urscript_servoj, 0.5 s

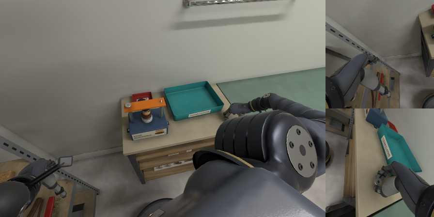R joints 124 125 -143 64 125 -58 -97, 178 -664 17, 0 0 -100, 91 42 0, 20, tips 15 28 124, 24 64 125, 6 64 125, -10 41 64, -21 39 58. L joints 32 33 -49 137 18 -107 60, 420 120 201, 0 0 -100, -100 0 0, 96, tips 15 12 123, 21 -106 124, 4 -106 125, -13 -107 122, -28 -104 102. Torso joints 779. Base. Head -43 50. Camera 106 -53 686, 47 -44 -77, -68 -73 0
servoj([2.1635, 2.1835, -2.4929, 1.1236, 2.1841, -1.0095, -1.6984]) # right
rq_move(201) # right
set_thumb([0.015, 0.028, 0.124]) # right
set_index([0.024, 0.064, 0.125]) # right
set_middle([0.006, 0.064, 0.125]) # right
set_ring([-0.010, 0.041, 0.064]) # right
set_little([-0.021, 0.039, 0.058]) # right
servoj([0.5618, 0.5804, -0.8503, 2.3832, 0.3125, -1.8606, 1.0459]) # left
rq_move(0) # left
set_thumb([0.015, 0.012, 0.123]) # left
set_index([0.021, -0.106, 0.124]) # left
set_middle([0.004, -0.106, 0.125]) # left
set_ring([-0.013, -0.107, 0.122]) # left
set_little([-0.028, -0.104, 0.102]) # left
set_torso([0.779])
set_base([0.000, 0.000, 0.0000])
set_head([-0.7495, 0.8756])

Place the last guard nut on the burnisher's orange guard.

servoj([2.0251, 2.1892, -2.3715, 1.2860, 2.1637, -0.9736, -1.5852]) # right
rq_move(242) # right
set_thumb([0.017, 0.046, 0.119]) # right
set_index([0.023, 0.055, 0.122]) # right
set_middle([0.005, 0.056, 0.122]) # right
set_ring([-0.010, 0.040, 0.059]) # right
set_little([-0.021, 0.040, 0.054]) # right
servoj([0.5612, 0.5816, -0.8494, 2.3829, 0.3133, -1.8590, 1.0456]) # left
set_base([0.000, 0.000, 0.0005])
